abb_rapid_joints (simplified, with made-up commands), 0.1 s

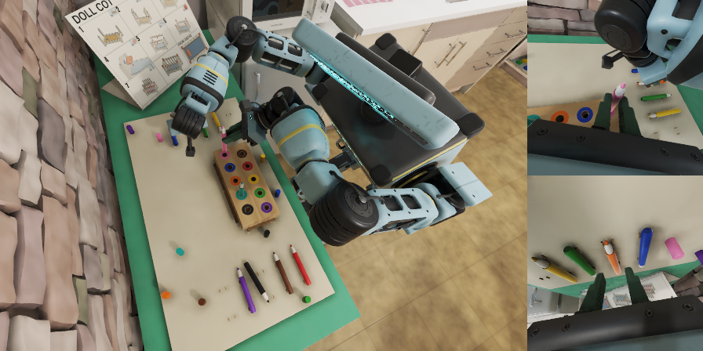R joints 147 28 -116 83 83 -108 -43, 606 -310 60, -1 -65 -76, 100 0 -1, 33. L joints 148 -2 -92 103 59 -80 91, 513 -151 146, 72 -27 -64, -35 -94 1, 13. Torso joints 234. Base. Camera 640 279 719, -27 -41 -87, -91 39 10
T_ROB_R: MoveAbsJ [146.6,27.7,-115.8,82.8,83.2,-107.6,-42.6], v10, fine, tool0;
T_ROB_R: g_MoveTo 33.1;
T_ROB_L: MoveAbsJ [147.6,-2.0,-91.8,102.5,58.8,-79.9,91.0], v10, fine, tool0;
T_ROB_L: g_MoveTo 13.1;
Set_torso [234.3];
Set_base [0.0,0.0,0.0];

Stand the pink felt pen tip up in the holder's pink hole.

T_ROB_R: MoveAbsJ [146.2,27.8,-115.9,82.8,82.8,-107.3,-42.4], v30, fine, tool0;
T_ROB_L: MoveAbsJ [147.1,-1.9,-92.2,102.9,58.1,-79.9,91.4], v40, fine, tool0;
T_ROB_L: g_MoveTo 0.0;
Set_base [-0.1,0.1,0.0];
